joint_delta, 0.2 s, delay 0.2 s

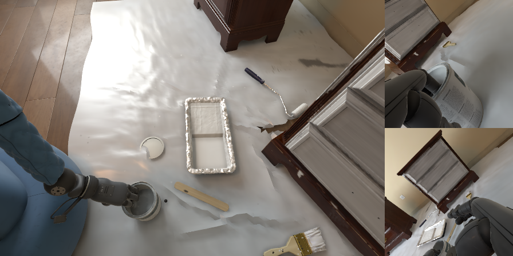R joints 52 44 -81 83 -16 39 131, 432 -79 370, -55 81 -20, 84 53 -13, 96, tips 17 -13 122, 29 106 123, 6 107 125, -18 107 121. L joints 8 10 -26 48 86 38 -37, 329 297 78, 14 8 -99, -85 -50 -16, 17, tips 17 -25 123, 24 -57 125, 6 -60 125, -14 -59 121. Torso joints 8. Camera 552 329 761, -26 43 -87, 83 56 3

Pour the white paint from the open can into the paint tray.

L500500500500500500500494t500500500i499505500m500508500r500502499
